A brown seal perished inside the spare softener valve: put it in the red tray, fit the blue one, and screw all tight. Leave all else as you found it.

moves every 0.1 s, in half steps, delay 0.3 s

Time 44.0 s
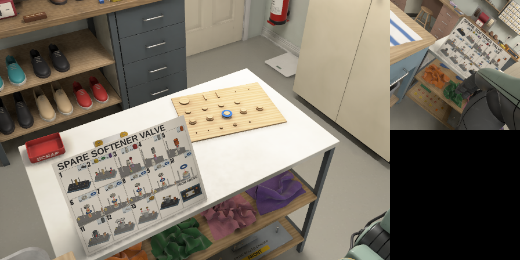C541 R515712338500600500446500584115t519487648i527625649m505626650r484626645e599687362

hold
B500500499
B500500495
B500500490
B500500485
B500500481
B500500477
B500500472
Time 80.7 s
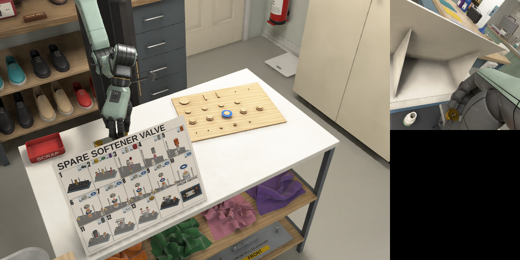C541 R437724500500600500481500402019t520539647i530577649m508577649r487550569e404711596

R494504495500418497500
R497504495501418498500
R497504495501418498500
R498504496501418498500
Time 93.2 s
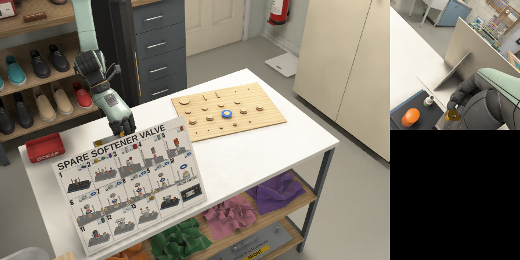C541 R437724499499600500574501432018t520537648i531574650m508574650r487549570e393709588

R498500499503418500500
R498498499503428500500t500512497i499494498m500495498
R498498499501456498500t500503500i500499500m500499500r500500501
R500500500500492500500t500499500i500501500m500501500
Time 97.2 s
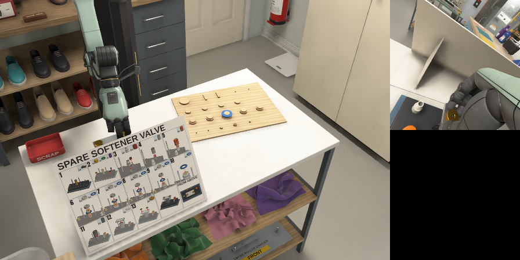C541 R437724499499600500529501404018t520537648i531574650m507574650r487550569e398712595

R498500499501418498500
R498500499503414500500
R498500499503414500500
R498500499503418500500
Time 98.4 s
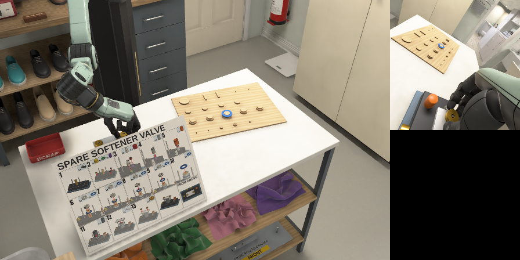C541 R436724499500600500598500518021t520535648i532576650m507575650r487550567e393692569

R502502501500582500500i500507499m500507499r500499506
R502500501499582502500t500497500i499505500m501505500r500500508
R502500501499580502500i499501500r500500508
R502500501499580502500r500499506
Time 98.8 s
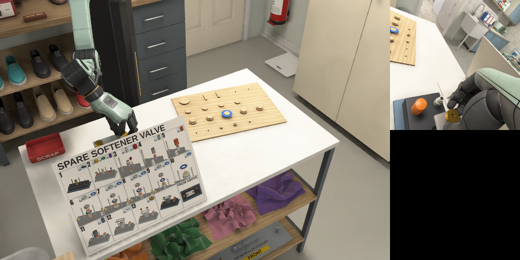C541 R436724499500600500591500459026t520533648i531579650m507578650r487550567e391705582

R502502501500580503500i500499500r500499504
R502502501500580503500t499500500r500499503
R502502501499580502500
R502500501499580502500
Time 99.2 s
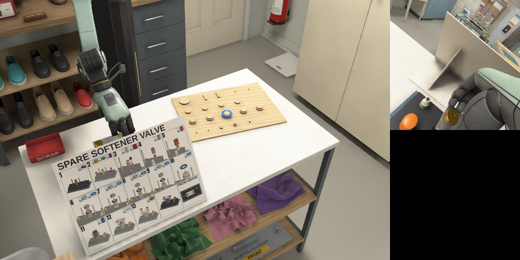C541 R436724499501600500549500413034t520530648i530583650m508583650r487549577e395712593

R501500498500582503500
R501500498502584504500
R503500500500580503500t500502500i500497500m500497500
R503500500500572503500t500506500i500494500m500493500
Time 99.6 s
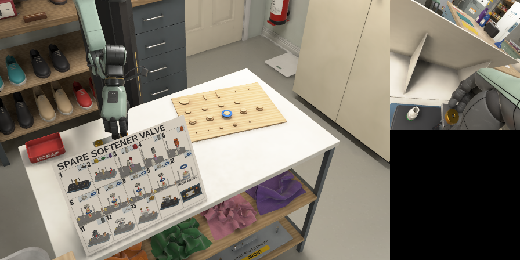C541 R437724499501600500489500401034t519530648i531583650m508583650r487548580e403712596

R502500501503558502500t500509500i500491500m500490500
R502500501503534502500t500506500i500495500m500495500
R500500500502500501500t500498500i500495500m500495500
R500500500502456501500t501504498i500498499m500497498r500500499
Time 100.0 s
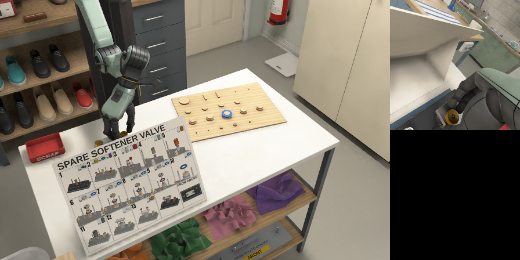C541 R437724499501600499434500425030t519532648i531580650m508580650r487548580e413705591

R499500502500424500500t502512497i499495498m500494497r500500497
R499500502500414500500t502520494i499492497m499492496r500500496
R499500502500416500500
R500500500500418497500i499491498r500500496
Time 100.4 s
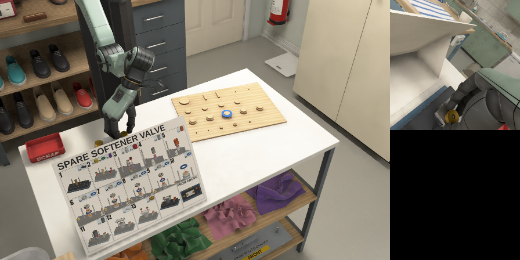C541 R437724499500600500434500425022t519534649i531575650m508575650r487548580e413705590

R498500499500420497500i498491497m500492497
R498500499500420497500r500500497
R498500499501420498500r500501497
R498500499501420498500
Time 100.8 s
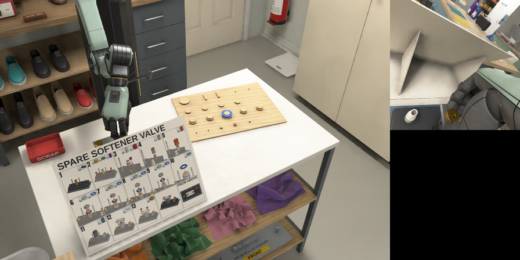C541 R437724499499600500493500400018t520537648i531575650m507574649r487548575e403712596

R498500499501420498500t500517495r500501497
R500500500501420498500
R500500500501418498500r500501497
R498500499501414498500
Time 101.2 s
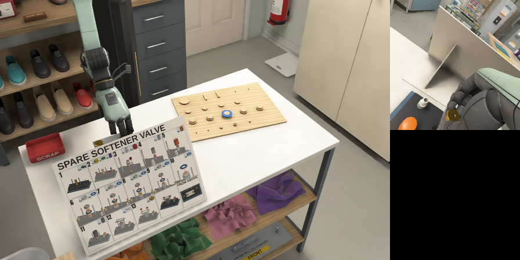C541 R436724499499600500552501415019t520537648i531575650m508574649r487549571e395712592

R498500499501414498500
R498500499503416500500r499502499
R498500499503420500500
R498500499503434500500t500509498i499495499m500495499r500501500
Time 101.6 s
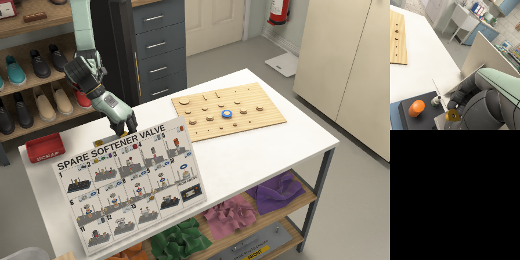C541 R436724499499600499593500463018t519537648i531575649m508574649r487550568e392705582

R500500500503462500500t500501500i500499500m500499500r501499501
R500500500503500500500t500499500i500501500m500501500
R499500502500542500500
R499500502500570500500t500500499i500501500m500501500
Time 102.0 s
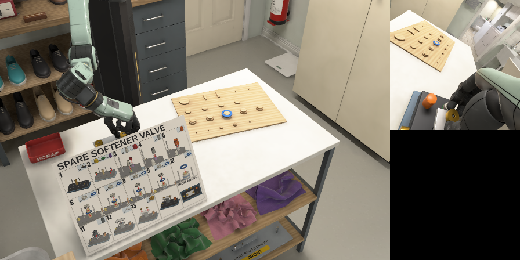C541 R436724499500600500598500520019t519537648i531575650m508574650r486552567e393692569

R499500502500580500500t500499500i500501500m500501500
R499500502500584500500t500496500i500505500m500504500
R502502501500584500500t500494500i500506499m500507499r500498505
R502502501499582502500t500496501i500505500r500497507
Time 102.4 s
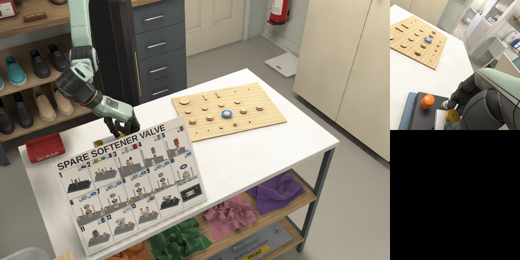C541 R436724499500600500600500496023t519535648i531577650m508576650r487551568e392698574

R502500501499580502500i500502500m500503500r500497508
R502500501499580502500r500500506
R502500501499580502500r500501504
R502500501499582502500r500501503
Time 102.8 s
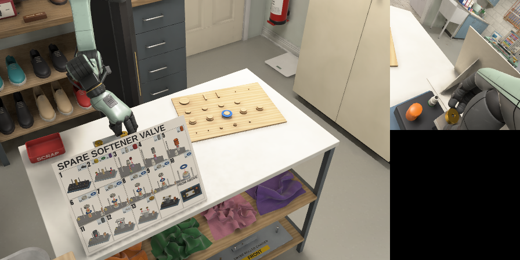C541 R436724499500600500578500437033t519530648i531582649m508582649r487549572e392709587

R502500501500582503500
R503500500500580503500
R501500498500580503500
R501500498500584503500
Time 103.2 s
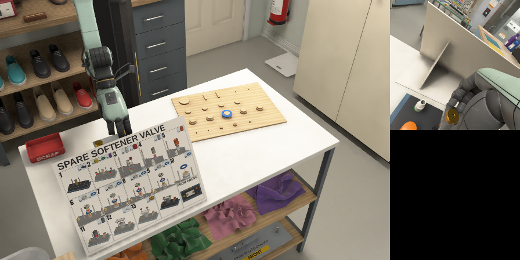C541 R436724499501600500526500403034t519530649i531583650m508583650r487549579e398713595

R503500500500584503500t501503500m500499500
R503500500500576503500t501506500i500496500m500495500
R502500501500566503500t500506500i500493500m500492500
R502498501500542503500t500505500i500490500
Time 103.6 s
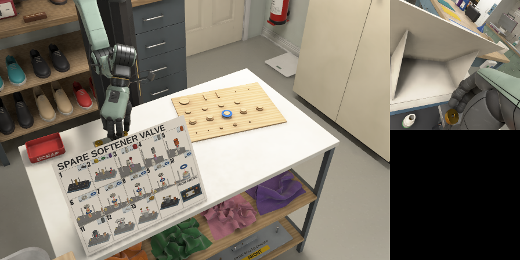C541 R436724499501600500464501407034t519530649i531583650m508583650r487549580e407710594

R500498500502516501500t500500499i500496500m500495500
R498500499502474501500i500496501m501500500
R500500500502434501500t501508498i499499499m500497499r500500499
R499498502500418500500t501516496i499495498m500495497r500500497
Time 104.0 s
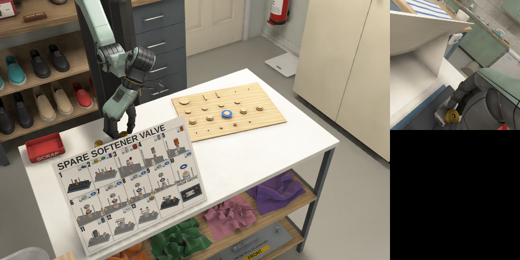C541 R437724499500600499425500434022t519535649i531577650m508576650r487549580e415703589

R498500503500416500500t501522494i498493497m499491496r500500496
R497500500500416497500i499492497
R498500499500418497500t499518495r499500497
R497498500498420499500r499500497
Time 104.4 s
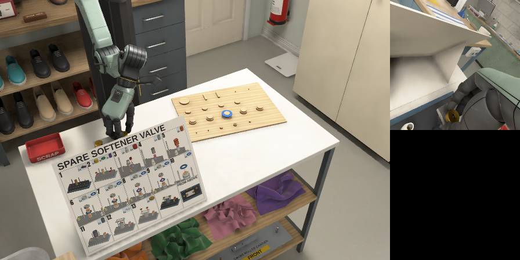C541 R437724499500600501456500410020t521536648i531575650m508576650r487549578e409708593

R498500499501420498500r500500497
R498500499501420498500r500501497
R498500499500420497500r500501497
R498500499501418498500
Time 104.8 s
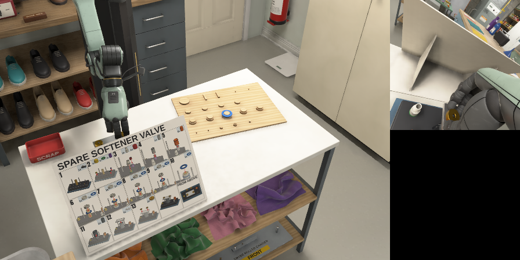C541 R437724500499600500525500403018t521538648i531575649m508575649r486549574e398712594

R498500499501416498500r500501497
R500500497501416498500
R500500497501414498500
R500500497501416498500t498517495r500501498
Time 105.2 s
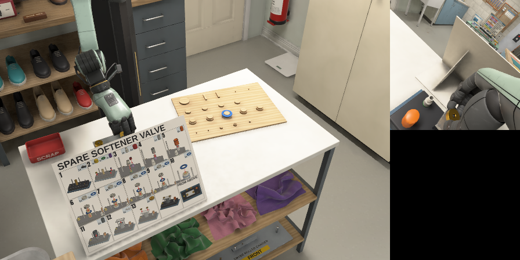C541 R436724500499600500572501430018t521538648i531575649m507575649r486550571e393710589

R500500497501418498500
R500500497503424500500t498513496i499494499m500494498r500501499
R501498498503450500500t500504499i500498500m500498500r500500501
R500498500501478498500t501500500i500501500m500501500r500499501
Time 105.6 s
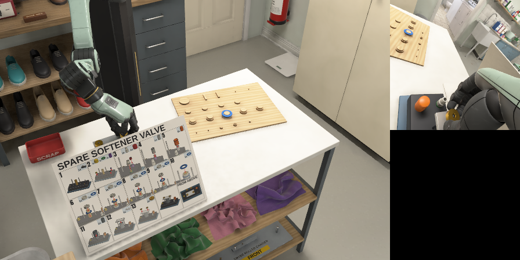C541 R436724499499600499599501488018t521538648i531575649m507575649r486551568e392700576

R500500500t500499500r500499501
R500500500
Rt499499500i500501500m500501500
Rt500497500i500503500m500503500
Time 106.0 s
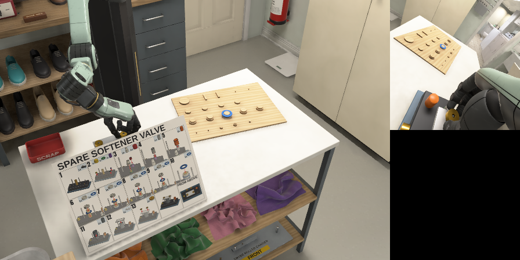C541 R436724499500600500597500526020t521537649i531576650m507576650r486551568e393690567

Rt499493500i500507500m500507500r500499503
Ri500506500m500505500r500499506
R500500500500526500500t499496500i500503500r500498508
R500500500500560500500t499499500r500499507
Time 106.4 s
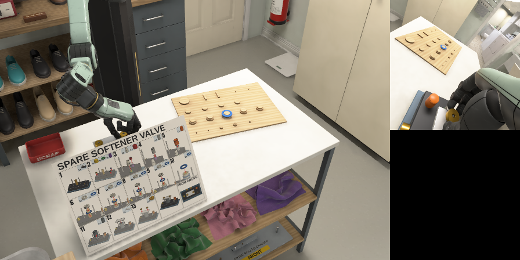C541 R436724499500600500596500526025t521534649i531578650m507578650r486551568e393690567

R499500504500576500500m501500500r500499505
R499500504500580500500r500500503
R502502501500582500500r500500502
R502502501500582500500
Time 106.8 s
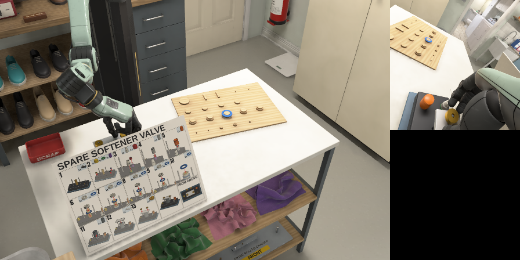C541 R436724499500600500600500497035t520529649i531583650m508582650r486548577e392696572

R500500500499580502500
R502500501499580502500
R502500501499580502500
R502502501499580502500
